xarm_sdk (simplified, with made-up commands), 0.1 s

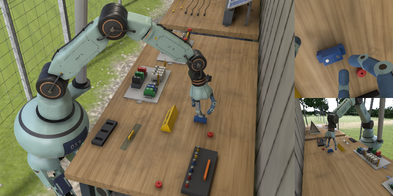R 493 338 66, 23 8 -97, 88 -45 17, 60, tips 0 -79 146, 15 9 147, -15 9 147. Base. Camera 895 -664 935, -46 65 -60, 82 57 0
arm.set_servo_cartesian([492.8, 337.7, 66.3, 170.1, -10.0, 64.6])
arm.set_gripper_position(357)
arm.move_thumb(0.0, -79.4, 146.3)
arm.move_index(14.6, 8.8, 146.9)
arm.move_middle(-14.8, 8.5, 146.7)
base.move(0.0, 0.0, 0.0)

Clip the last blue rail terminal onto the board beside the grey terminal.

arm.set_servo_cartesian([498.9, 341.3, 69.5, 173.3, -3.2, 85.8])
arm.set_gripper_position(358)
arm.move_thumb(0.0, -78.8, 146.2)
arm.move_index(14.0, 8.8, 146.9)
arm.move_middle(-14.6, 8.8, 146.7)
base.move(0.0, 0.1, 0.0)
